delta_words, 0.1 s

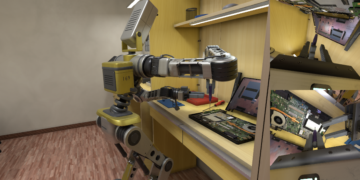R 393 234 916, 0 100 0, -86 0 51, 13. L 355 259 937, 90 0 -43, 43 0 90, 36. Base. Camera 399, -1 22 98, 100 5 0

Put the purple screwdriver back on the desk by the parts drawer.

R left 1 down 1 away 1 ccw 5 close 13 L right 22 near 10 tipaway 0
